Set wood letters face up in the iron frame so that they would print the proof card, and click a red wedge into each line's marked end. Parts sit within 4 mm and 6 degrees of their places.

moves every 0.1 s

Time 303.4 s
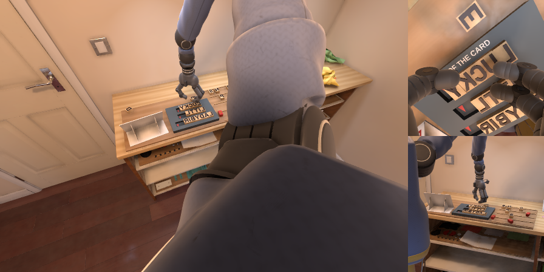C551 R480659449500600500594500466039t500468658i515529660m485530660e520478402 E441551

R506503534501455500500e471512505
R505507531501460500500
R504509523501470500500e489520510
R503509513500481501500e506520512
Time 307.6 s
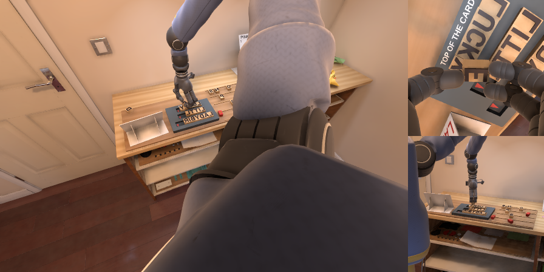C551 R473657437500600500573500432026t500474659i515524661m485521659e539486406 E441551

R490505469499532500500e503515507
R493510479500522500500
R496515489500512500500
R499515495
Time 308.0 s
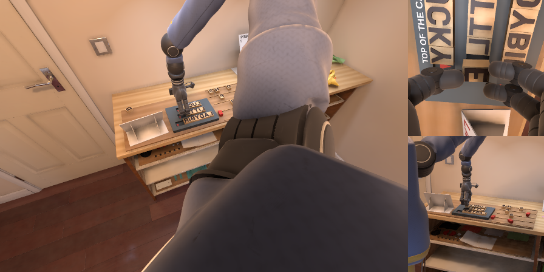C551 R469661426501600500538500407026t500474659i515524661m485521659e538491409 E441551

R500510498
R500504498
R500499498500500501500
R501498498
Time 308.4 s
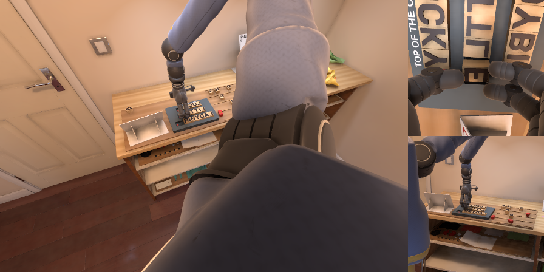C551 R469664426500600500537500407026t500474659i515524661m485521659e538493410 E441551

R501498499
hold
hold
hold
R501498500500502500500
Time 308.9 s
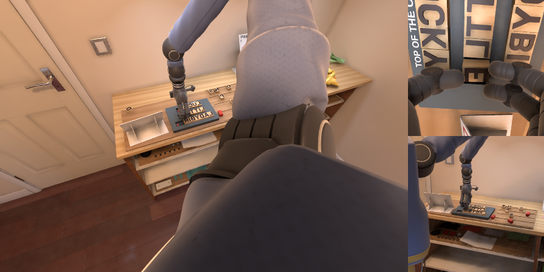C551 R469664426500600500537500407026t500474659i515524661m485521659e538493410 E441551

R503498500500503500500
R504499500501502500500
R503500500
R502501500
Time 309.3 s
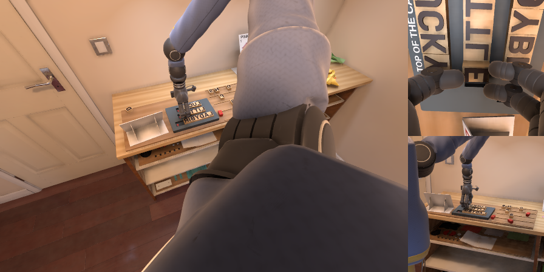C551 R470664426500600500534500406026t500474659i515524661m485521659e539494410 E441551

R501502499
R501503499
R501504499
R501504500
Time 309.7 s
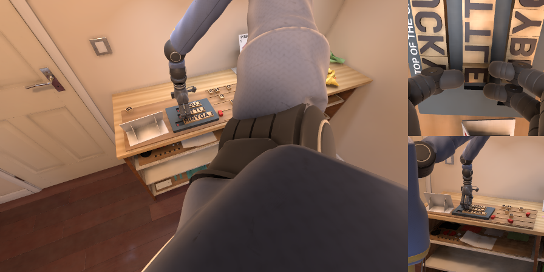C551 R470666427500600500534500406026t500474659i515524661m485521659e539495411 E441551

R502503500
hold
R500498499
R500498499
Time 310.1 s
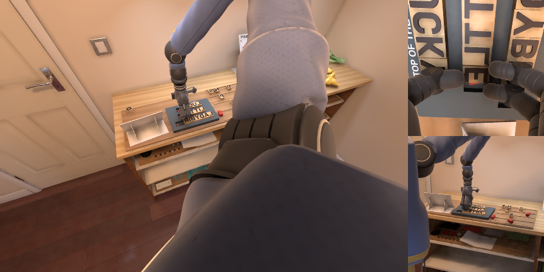C551 R470667427500600500534500406026t500474659i515524661m485520658e539496411 E441551

hold
R501498499
hold
hold
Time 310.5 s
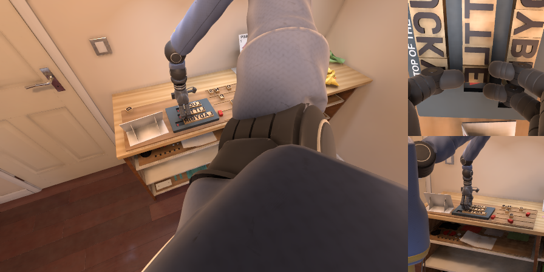C551 R470667427500600500534500406026t500474659i515524661m485520659e539496411 E441551

R501498499500500500500
Rt500501499i500498499
Rt500499500i500501500m500501500
R501496499t500498500i500502500m500502500
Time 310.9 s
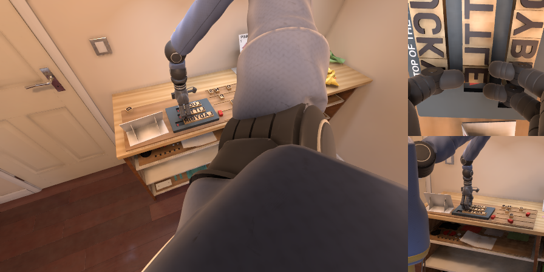C551 R470667427500600500534500406026t500474659i515525661m485520659e539496411 E441551

R500491499t500496500i500504500m500504500
R500484498t500495500i500505500m500508501
R500470498
R501458498i500502499
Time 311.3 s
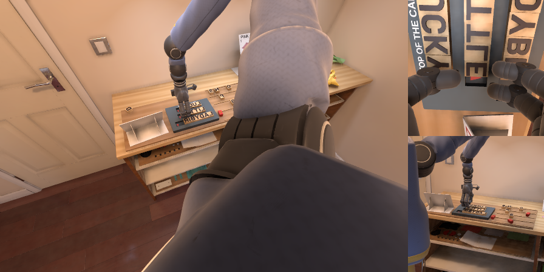C551 R470663427500600500534500406035t500470659i515529661m485526659e542491408 E441551

R501452499
R500453499e510474485
R500461499m500501500e506478487
R500472499
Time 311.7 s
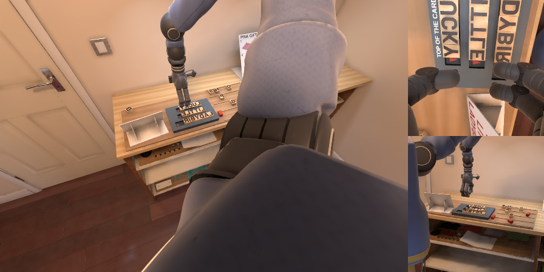C551 R470642427499600501534501406039t500468659i515530660m485529660e548480402 E441551

R501485499
hold
hold
hold
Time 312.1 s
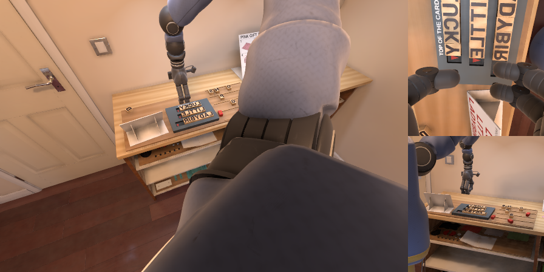C551 R470639427500600500534500406039t500468659i515530660m485529660e549478400 E441551

hold
B501500501
R500498498 B508500508
B519500519
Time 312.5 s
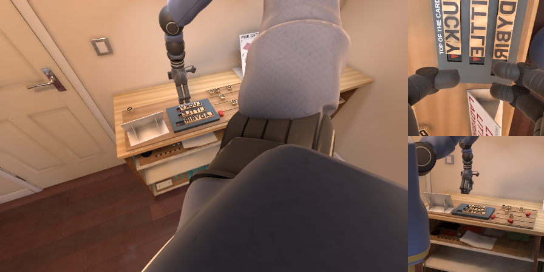C551 R470638427499600500534500406039t500468659i515530660m485529660e547478401 E441551

B527501527
B528501528
B521500521
hold
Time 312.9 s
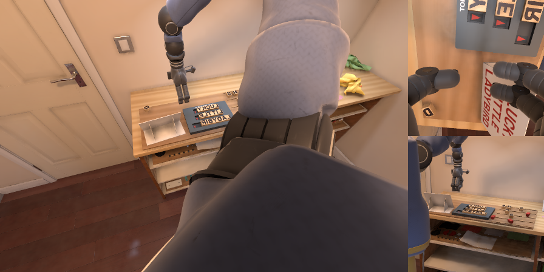C551 R471639427501600500534500406039t500468659i515530660m485529660e550478399 E441551

hold
hold
hold
hold
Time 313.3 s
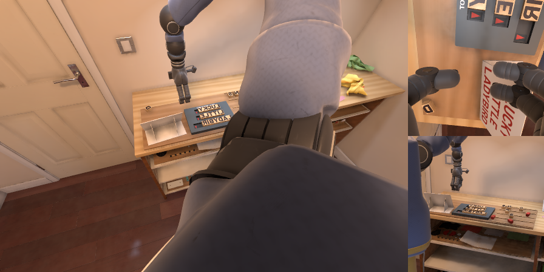C551 R470638427499600500534500406039t500468659i515530660m485529660e548478401 E441551

hold
hold
hold
R498499499500502500500
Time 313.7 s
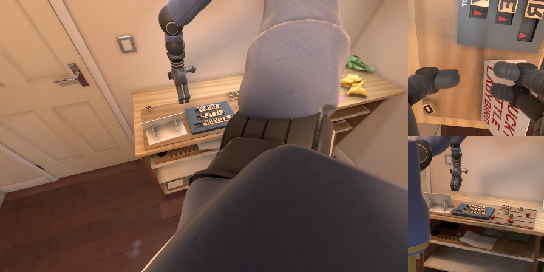C551 R471639427500600500534500406039t500468659i515530660m485529660e549478400 E441551

R491502501500506500500
R476508506500515500500
R461512510500523501500
R453513512500529501500e455514513
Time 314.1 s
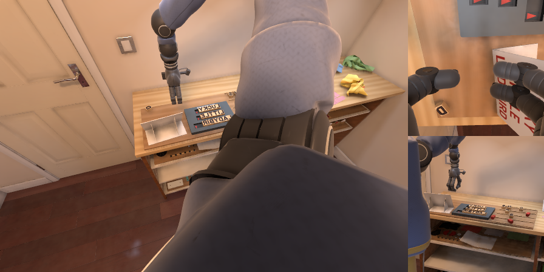C551 R460642430500600500514500401039t500468659i515530660m485529660e539483405 E441551

R451511513500531501500e451512510
R448510513501533501500e453520512
R446512513501534501500e455527513
R446516514500534501500e453530511
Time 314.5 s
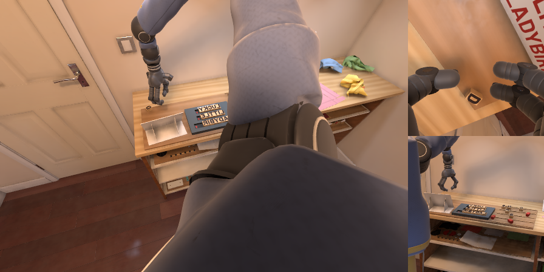C551 R439648436501600500467500406039t500468659i515530660m485529660e518489409 E441551

R446521514500535502500e452533510
R451524513501531502500e456535509
R464526509501522501500
R479523505500514501500
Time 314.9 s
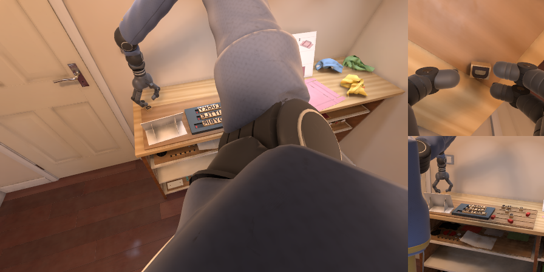C551 R419659442501600500430501429039t500468659i515530660m485529660e499501411 E441551

R492514501
R499506500501501502500
hold
hold
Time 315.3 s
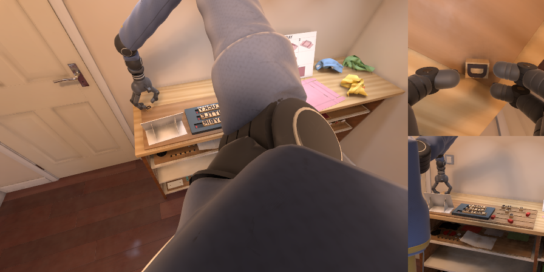C551 R417664443500600500426500433039t500468659i515530660m485529660e497505412 E441551

hold
hold
R499501499
R499505499
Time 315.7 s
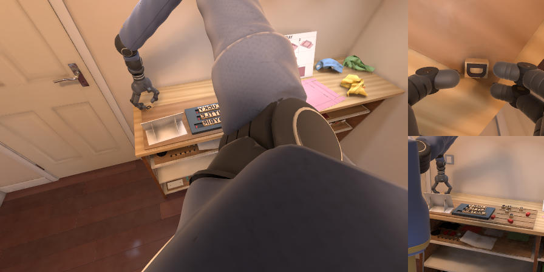C551 R416664443500600500426500433039t500468659i515530660m485529660e497505412 E441551

R498510500500499500500
R498514500
R499512499
R500507499
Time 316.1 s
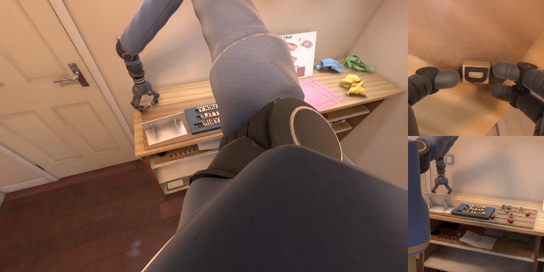C551 R416669443500600500427500432039t500468659i515530660m485529660e494509413 E441551

hold
hold
R500498498t500505500i500496500m500496500
Rt500506500i500495500
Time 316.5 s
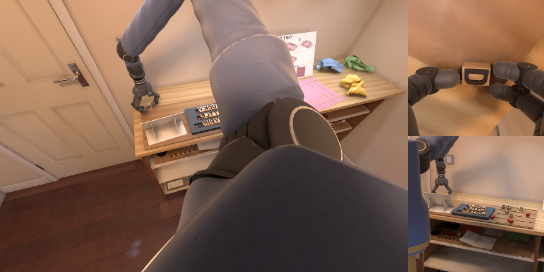C551 R416670443500600500427500432039t500469659i515530660m485529660e494510413 E441551

Rm500495500
Rt500503500i500495500m500495500
Rt500498500i500499500m500500501
Rt500500499m500500499
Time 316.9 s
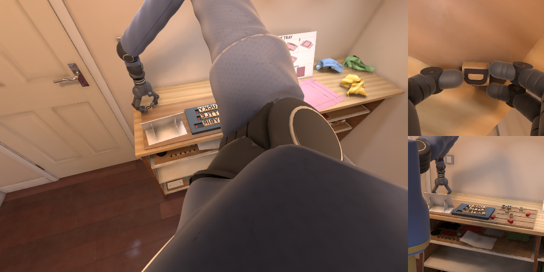C551 R416670443500600500427500432029t500473659i515525660m485525660e494510413 E441551

Rt500501498i500499499m500500499
Rt500503499i500497499m500497499
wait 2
R501493499
R501485499501499500500
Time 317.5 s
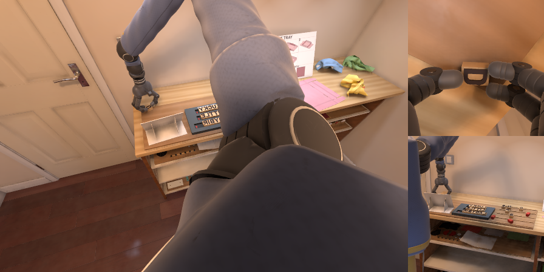C551 R416669443500600500427500432029t500473658i515524660m485524660e494509413 E441551

R504470499501498500500t500503499
R511459499500497499500
R526454499500492499500
R542457499500486499500
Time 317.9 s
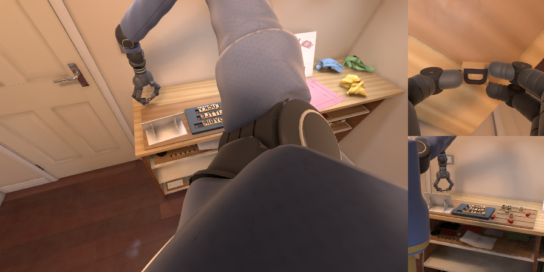C551 R424653443500600501433501425029t500473659i515524660m485524660e503499411 E441551

R556470497500481500500
R564485494500479499500
R565495488500477499500
R563498483500476498500
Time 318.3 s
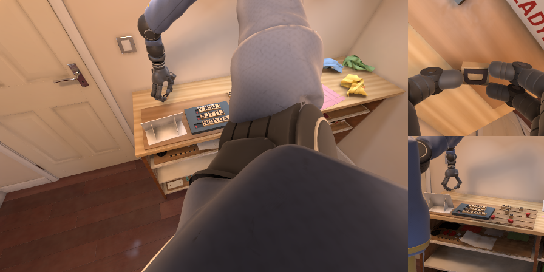C551 R449647440499600501461500408029t500473659i515524660m485524660e527491409 E441551

R560498478500477498500
R555498474500478498500
R554499468500478498500e538490489
R552499464500478499500e530481484
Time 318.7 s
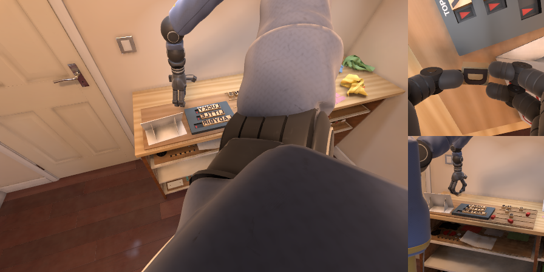C551 R469647430499600501489501401028t500473659i515524660m485524660e548487405 E441551

R549501459500478499500e527482484
R547506454500477498500
R540517457499480498500
R529526466499485499500
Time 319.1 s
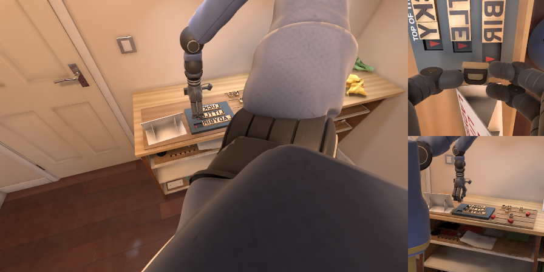C551 R490652411500600501523501403028t500473659i515524660m485524660e560481400 E441551

R517531478499491499500
R508530489
R502521496500499500500e497520511
R501511498
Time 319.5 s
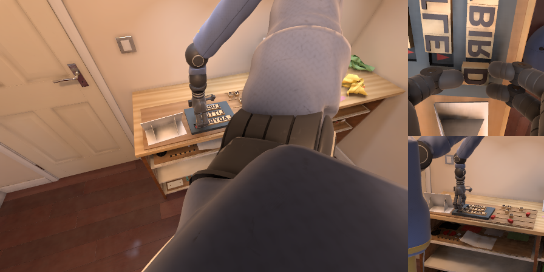C551 R493663407500600500529500404028t500473659i515524660m485524660e560490404 E441551

R500503498
hold
hold
hold
hold
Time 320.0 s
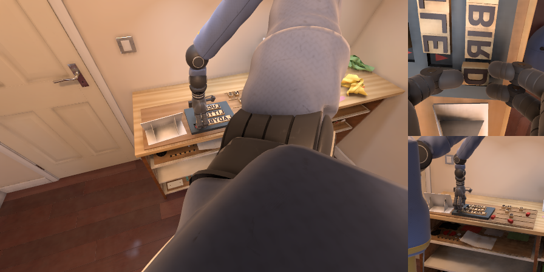C551 R493665407500600500529500404028t500473659i515524660m485524660e560491405 E441551

hold
Ri500498500m500497499
R499498498
hold
hold
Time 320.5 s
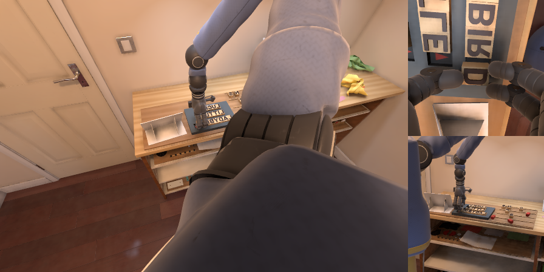C551 R493665407500600500529500404028t500473659i515524660m485524660e560491405 E441551

hold
R502499498500501500500
R504499498
R505500498500501500500
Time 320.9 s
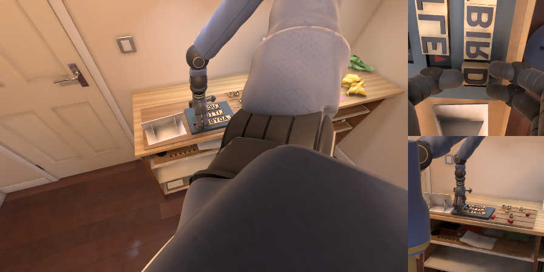C551 R494665407500600500528500404028t500473659i515524660m485524660e560491405 E441551

R505500499
R503502499
R501503499
R500503499
